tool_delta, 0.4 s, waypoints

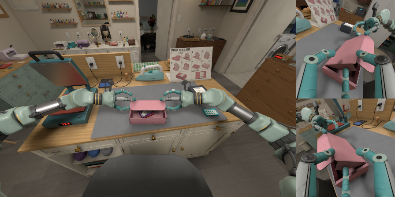R 94 387 400, -89 35 30, 47 66 59, 61, tips 0 -39 147, 33 19 147, -34 20 147. L -96 386 400, 88 35 32, 47 -66 -59, 61, tips 0 39 147, 33 -19 147, -34 -19 147. Base. Head -1 43. Camera 1403, 0 68 73, 100 0 0

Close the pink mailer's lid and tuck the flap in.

R469503502500516470496t500504500i500500500m501498500 L470497501500516530497t500497500i500500500m502501499 B500500500 E499500
